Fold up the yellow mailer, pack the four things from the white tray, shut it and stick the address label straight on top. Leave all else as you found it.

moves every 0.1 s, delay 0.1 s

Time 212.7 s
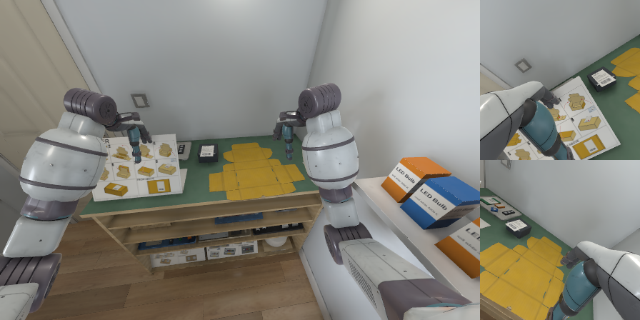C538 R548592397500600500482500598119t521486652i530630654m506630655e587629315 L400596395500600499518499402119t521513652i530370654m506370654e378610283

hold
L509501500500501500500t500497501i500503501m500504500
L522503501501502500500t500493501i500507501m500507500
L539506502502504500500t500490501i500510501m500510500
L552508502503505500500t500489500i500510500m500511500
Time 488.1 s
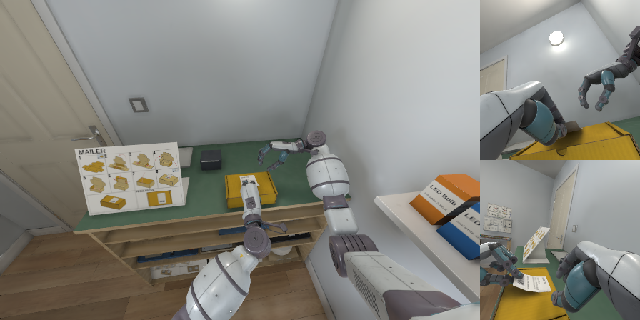C538 R534627406448582478418458539030t521533653i530583654m506583655e590634308 L514636379501549587530583453000t522454653i525438654m509445579e439661243

R476500494511488484500
R472501492513485480500
R469502491515483478500
R468503491515483479500
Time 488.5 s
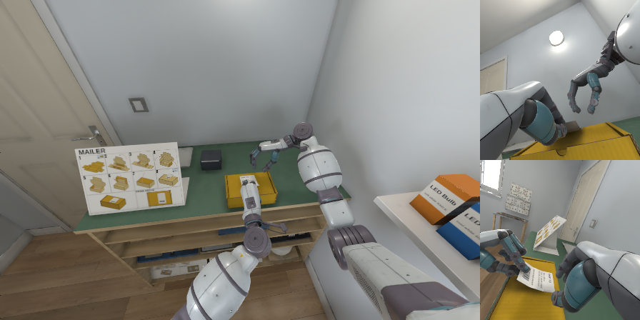C538 R525628404475596487404477515030t521533653i530583654m506583655e590629314 L514636379501548587530583454000t522454653i525438654m509445579e439661243

R469506490513485481500
R471509490510488485500
R475514491506492490500e488502503
R480516493503496495500
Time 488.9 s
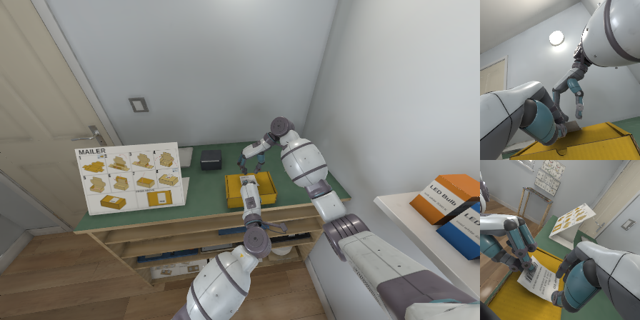C538 R514632401498600499400498496030t521533653i530583654m506583655e586627318 L514636379501548587530583454000t522454653i525438654m509445579e439661243

R488515496
R496511499
R500510500
R501510500
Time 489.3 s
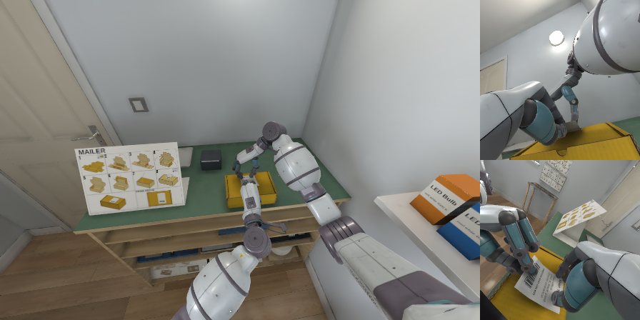C538 R511638400500600500400500494030t521533653i530583654m506583655e585629316 L514636379501548587530583454000t522454653i525438654m509445579e439661243

R500506500
hold
R500505500
hold
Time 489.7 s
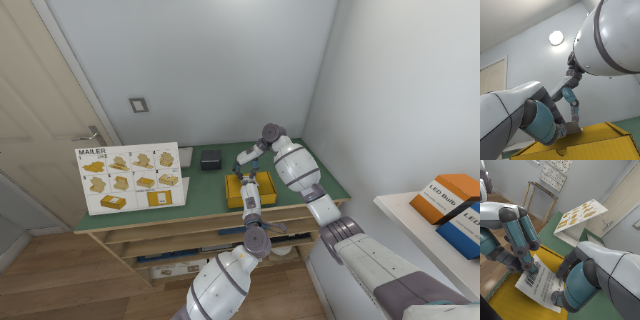C538 R511638400500600500400500494029t521533653i530583654m506583654e585629317 L514636379501549587530583453000t522454653i525438654m509445579e439661243

Rt500499501
R500505500500500500500
hold
R500506500500500500500
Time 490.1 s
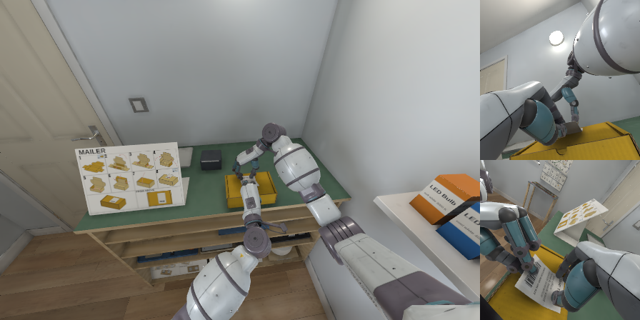C538 R511638400501600500400501494029t521533653i530583654m506583654e585628317 L514636379501549587530583453000t522454653i525438654m509445579e439661243

hold
hold
R500506500500500500500
R500506500500500499500m500501500
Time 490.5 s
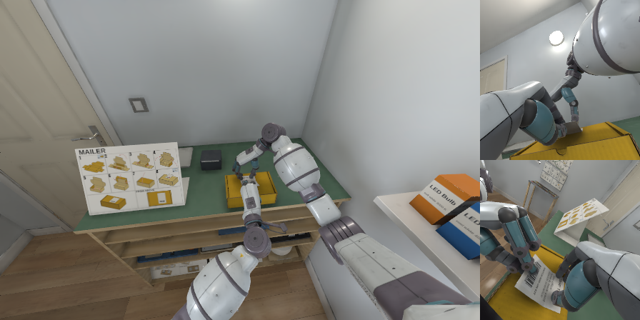C538 R511638400501600501400502494029t521533653i530583654m506583654e585628317 L514636379501549587530583453000t522454653i525438654m509445579e439661243

Rt500498500
hold
Ri500501501
Rm499502501
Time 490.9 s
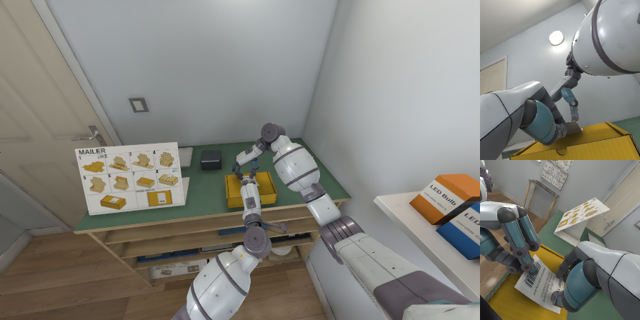C538 R511638400502600501400502494029t521532653i530582654m506583654e585628317 L514636379501548587530583454000t522454653i525438654m509445579e439661243

hold
hold
R501506500500500500500
R501506500499500501500i500502500m500502501
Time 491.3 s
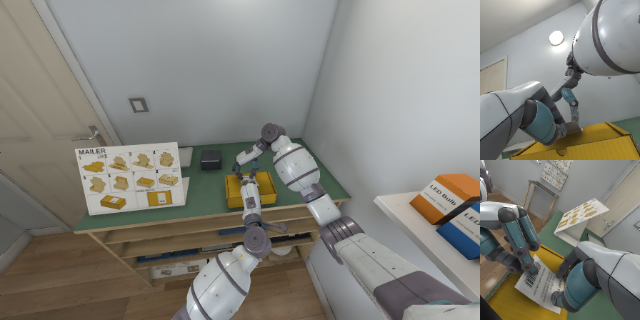C538 R511638400501600500400501494030t521532653i530582655m505583654e585628317 L514636380501548587530583454000t522454653i525438654m509445579e439661243

Ri500503500
Rt500499500m501501501
Ri500500501
Ri500499500
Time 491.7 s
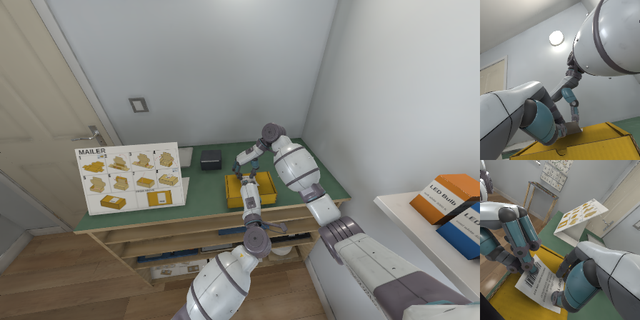C538 R511638400500600500400500494031t522532653i530584655m506583654e585628317 L514636379501548587530583454000t522454653i525438654m509445579e439661243

Rt500500501i500499500
hold
Ri500499500m500502501 Lt502492497i500499500
R501506500500500500500 L500499500t501497499i500500501
Rt499500500 L500497500t500501500
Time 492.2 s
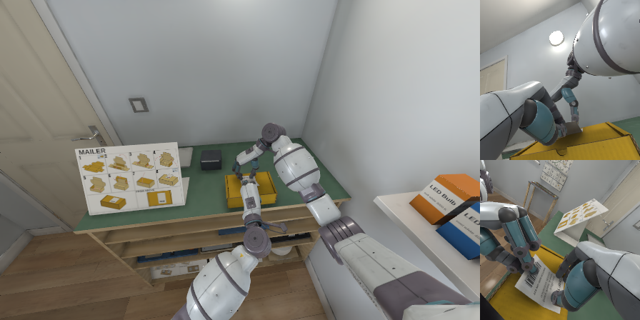C538 R511638400501600500400501494030t522533654i530583655m506584655e585628317 L514636379501548587530583454000t522454652i525437655m509445579e439661243

L500495500i500499500
Rt499499500 L500495499t500501500e498499503
Lt500501500
L501498499t500502500i499497501
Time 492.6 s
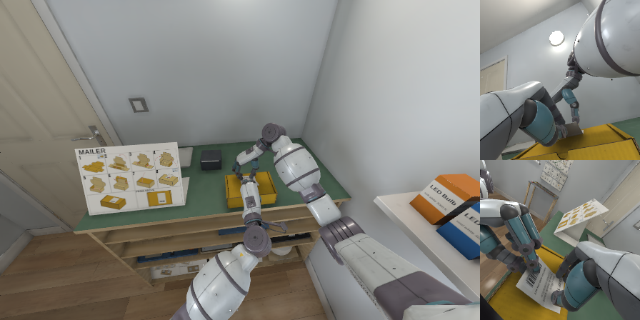C538 R511638400501600500400501494030t522533653i530583655m506584655e585629316 L514635379501548587530583454000t522457653i525436655m509445579e438661244

Lt501506499i499493501m500501504
L501499499t500510499i498486501m500500507
Lt501511499i498486500m500500507
Lt501508499i499492499m500500508
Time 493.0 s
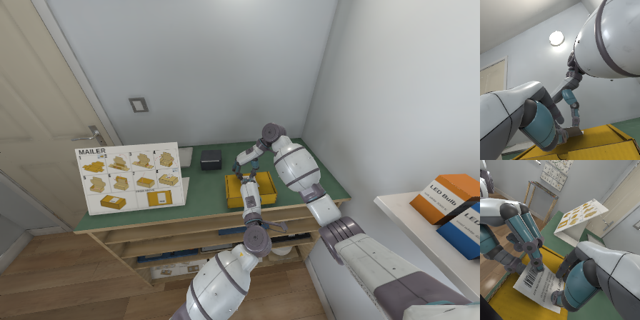C538 R511638400501600500400501494030t522533654i530583655m506583655e585629316 L514635380500548588530584454013t520468653i524424656m509445585e439661244

Rm499501501 Lt502505500m500501506
hold
Lt502500500m500500503
Lt502498500
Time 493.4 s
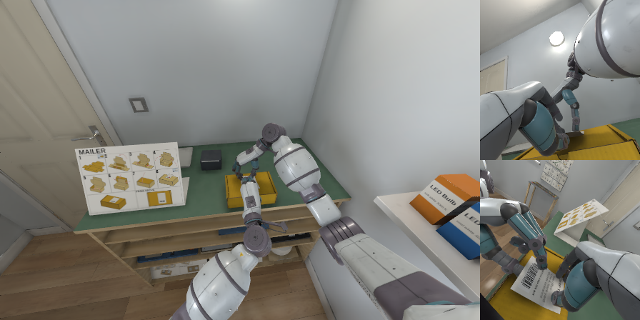C538 R511638400501600500400501494030t521532653i530583655m506583654e585629316 L514635380500548588529584454019t521473653i523421655m509446592e439661245

L501500498t502497500
Rt499500500 L501501494t502497500
L501502489t502497500
Rt499500499 L502503485t501497500
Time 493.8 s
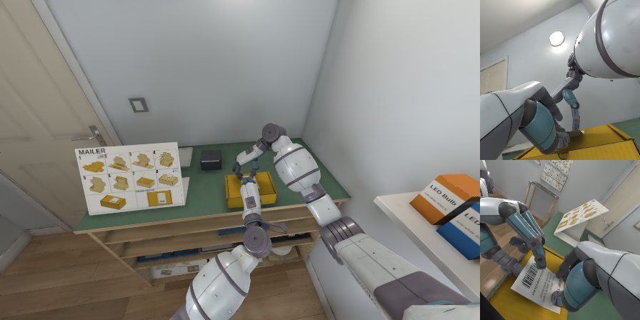C538 R511638399501600500400501494030t522533653i530583655m505583655e585629316 L514635378500548588529584454016t522470653i523421655m509446593e438661243

L502503483t501497500
Rm500502500 L502502480
R500506501i500502500 L501503478t500499500
L501508476t499499500e493502482
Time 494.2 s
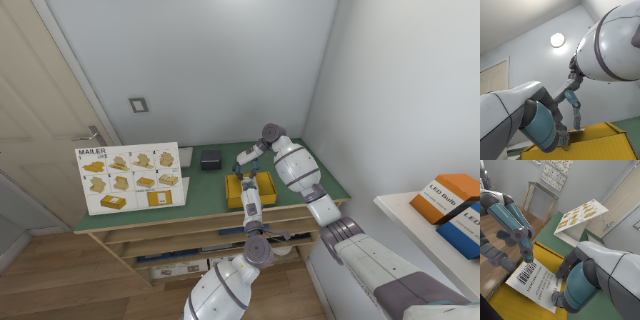C538 R511638400500600500400500494030t521533652i530582654m505584654e585629317 L515636370501548588529584454013t523467653i523421655m509446593e437662237

Rt500500501m501501501 L500514475t499498500
Rt500501500i500499500m501500500 L497524480t499498500
Rt501504500i500496500m500498500 L494531487t499497500
Rt501507499i500495499m500497499 L493533493
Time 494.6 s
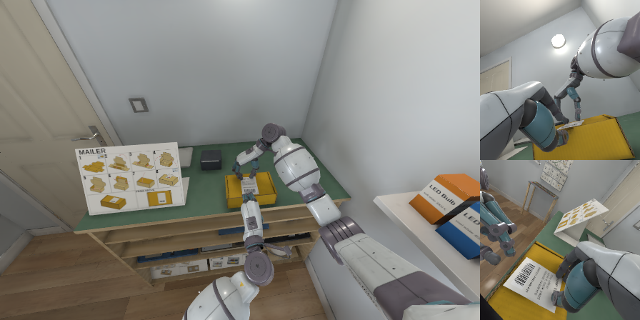C538 R511638400501600500400501494029t521533653i530582654m506583654e585629317 L514644361501548587529583454011t521465653i523421655m509446593e434663229

L494530497t500497500e489499493
Rt500505499i500499499 L496520503
Rt500498501i500505501m500502501 L497507509t500499500
L498500512
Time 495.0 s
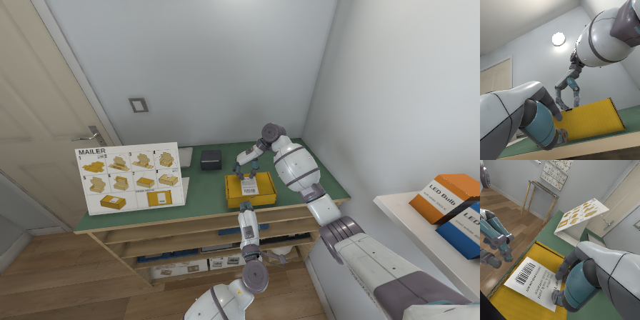C538 R511638400501600500400501494025t522535653i530580654m506581654e585628317 L512652362501548588530584454008t521462653i523421655m509446593e431662228

Rt500497501 L498501512
L499501508
Rm500502500
hold
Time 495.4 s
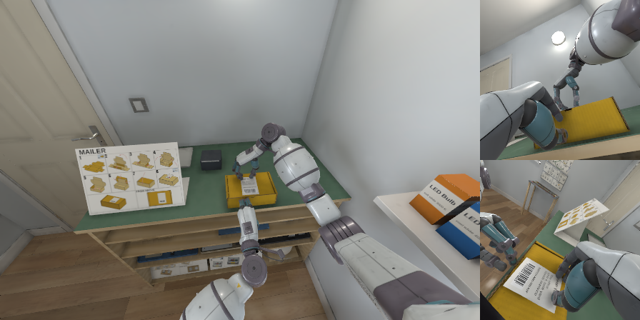C538 R511638400501600500400501494029t521533653i530583654m506584654e585628317 L511652364501548588530584454008t521462653i524423654m509446593e432662230

Li500498501
R501506500
R501506496t500498500m500499500
R502507492i500502501
R502507492 Li499497501
Rt502498501 L500501503i499496501
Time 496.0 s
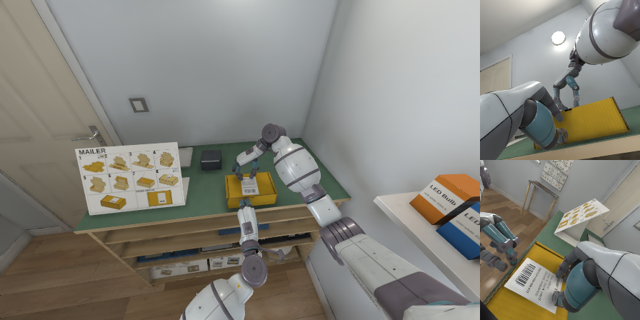C538 R511638399501600501400501495030t520533653i530583655m505584655e586629315 L511652364501548588530584454007t521462653i524425654m509446593e432662229

Rt502498501 Li499494502
Li499493502
R501507496t503498501m502498500 Li499492502
R502507489 Li498490502
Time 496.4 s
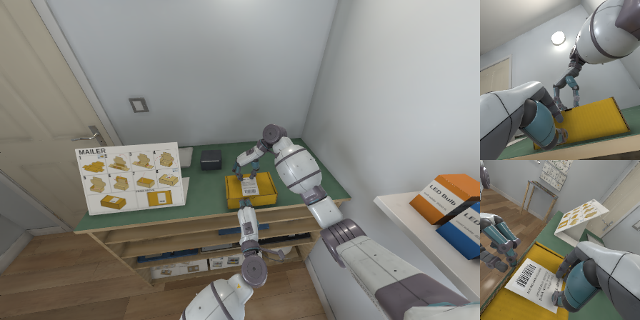C538 R511638398500600501400500495030t520533653i530583655m505585655e586630315 L512652364501548588530584454006t521462653i524426654m509446593e432662229

R503508482m502497499
R504508476i500501500m503497499 L499501504499500500500i498488502
R504508473t503498500m503495498 Li498485503
R504508473t502498500m504492498 Li497481504
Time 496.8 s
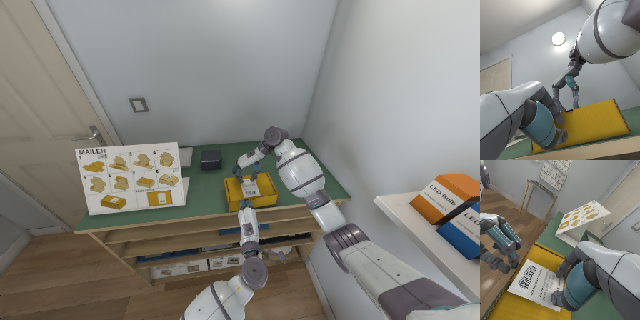C538 R512638391500600502400500496031t521532654i530584655m506584654e589633311 L512652363501548588529583453007t521462653i524425654m509446593e431662229

R504507479497498499500i500500499m501498500 Li498486503
R504507482t502499500m500501500 Li498488502
R504507481m499502501 Li498489502
R504506479i500500501
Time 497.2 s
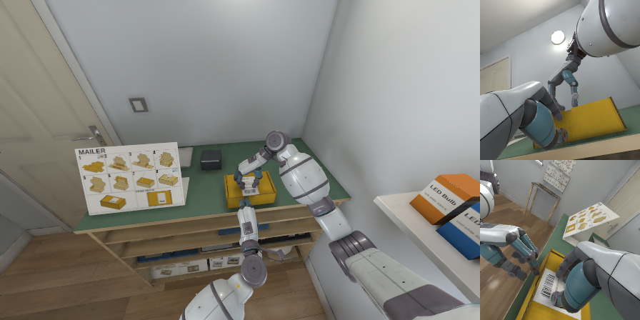C538 R514639383501600500400501494030t521532653i530584654m506582654e593635306 L511652364501549587529583453009t521462653i523419655m509446593e431662229

R503506480 L500500502i499492501
R502506487t502500501i500499501 Li499493501
Rm500502501 Li499494501
Rt500500501i501500500 Li499495501
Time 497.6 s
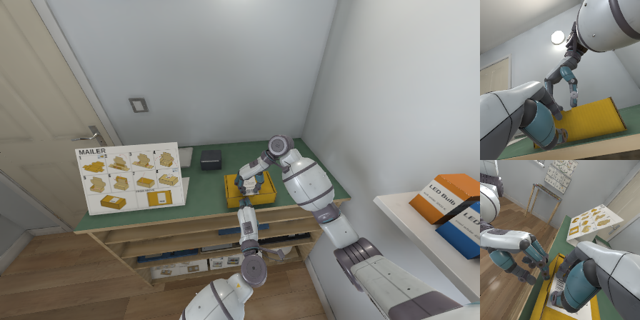C538 R514639378501600500400501494030t523532654i529583655m506583654e595637303 L511652364501549587529583453010t521462653i523418656m509446593e431662230

hold
R501506501t499503500i500497500m500499501 Li499496500
R500505506t499506499i500493500m500495500
R499504513t499510499i500490500m500491500 Li499497500
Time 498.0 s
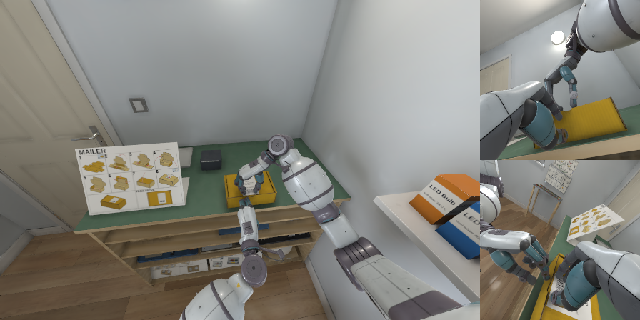C538 R514639378501600500400501494026t523533654i530580655m506581654e594636304 L511652365501549587529583453010t521462653i523418655m509446593e431662230

R498504517t499507499i500494500m500489500 Li500498500
R498503518t498505500i500494500m500496500 Li500500501
R498503517t499503500m500497500 Li500501500
R498503517t499503500 Li500502500
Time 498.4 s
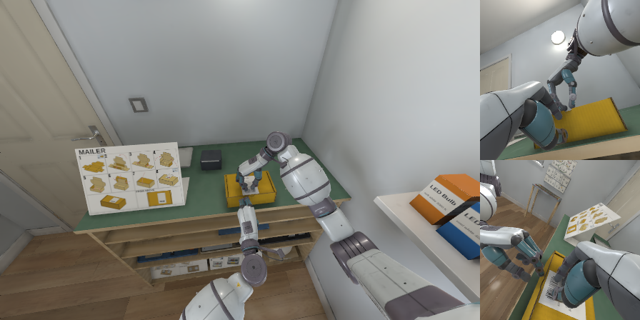C538 R513639385501600499400501494009t523542653i530571655m506572654e592634308 L511652365501549587530583453011t521462653i523417656m509446593e432662230

R498503517t499500500m500500501 Li500503499
R498503517t499509497i499494497m500497499 Li500503499
R498503517t500516495i499490496m500495498 Li500503499
R498503516 Li500502500
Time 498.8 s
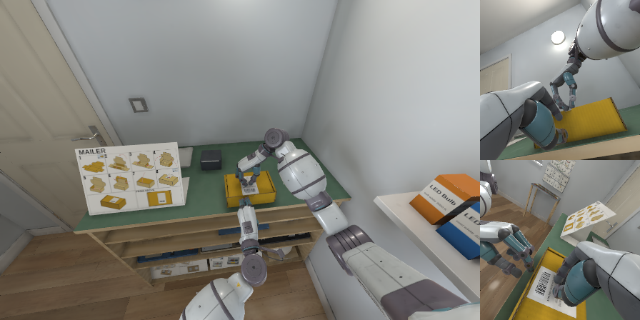C538 R512639391501600499400501494000t523550651i529565653m506568653e589631312 L511652364501549587530583453009t521462653i523420655m509446593e432662230

R498502516t500507498i500495499m500499500
R498503515t500504499i500497499
R498503510t500502499i500498499
R499503505t500501500i500500499m500502501
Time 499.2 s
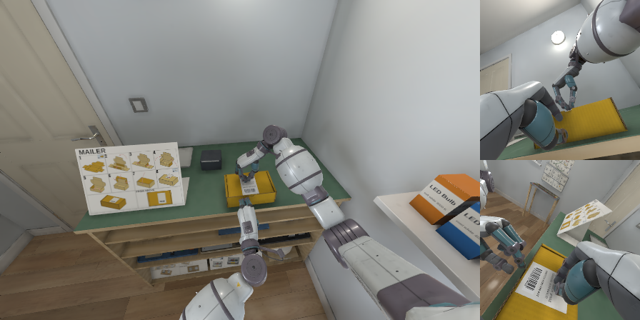C538 R512639397501600499400501494000t523551651i530566653m506566652e587629315 L511652365501549587530583453009t521462653i523422655m509446593e432662230

Rt499499500i500501500m500503501
Rt499498501i500501501m500503502
R500502501t499497501i500501501m500503502 L500501499t500502500i500498500
R500494501t499490502i500508502m500510503 L502501492t500505500i499495499
R500484502t499478502i500521502m500521502 L502501485t500508500i499492499
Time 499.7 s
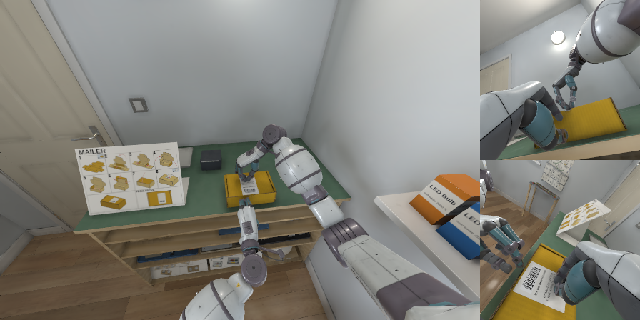C538 R512638397501600499400501494002t522547652i530569654m506570654e587629315 L512653363501549587530583453011t521464653i523420655m509446593e432662228

R499475505501502503500t499472501i500525501m500525501 L496495484t500510500i499490500
R499471509501505505500t500477500m500516499 L488490486t500511500i498489500
R498466515502508507500i500513499m500512499 L480483487t500511500i499489500e481497490
R497459521503510508500t500495500 L474479486t500509500i499492500e475495488
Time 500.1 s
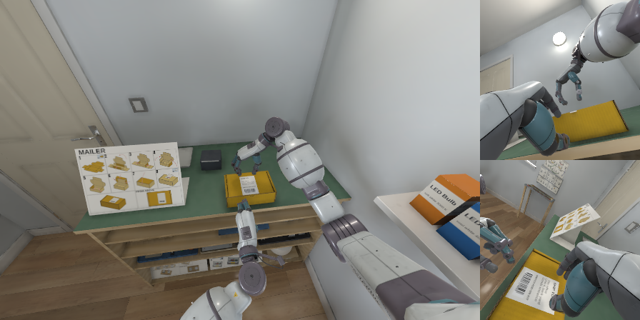C538 R511626400495600501400495500054t522519653i530594655m506594654e586626319 L507648357501549587529583453030t521477653i522407654m509446593e427662224

R496459527505513511500m500504500 L470477484i500495500e473494486
R495463530506515513500 L468478483e471492484
R495471531506515513500 L466480484501499500500e470491485
R495476529506514512500 L466479486e470490486
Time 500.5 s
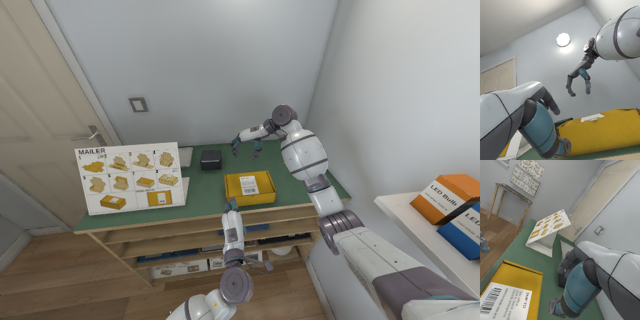C538 R508610413480597510404478518060t521517653i530598654m506598654e583624321 L495639351501549587530583453038t521482653i521402655m509446593e415659218

R497487519504510508500 L469483487e472490486
R499497508 L473486489e476491488
L484491493500500500500e485494493
R500502499501500500500 Le495498497
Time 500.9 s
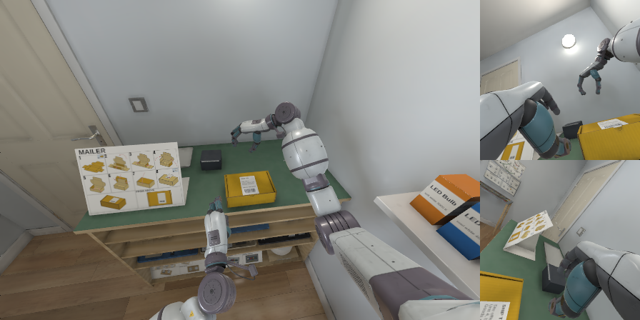C538 R507607418474595515408471526060t521517653i530598654m506598654e581625321 L484633346501548587530583453038t521482653i521402655m509446593e405655213

hold
hold
hold
hold
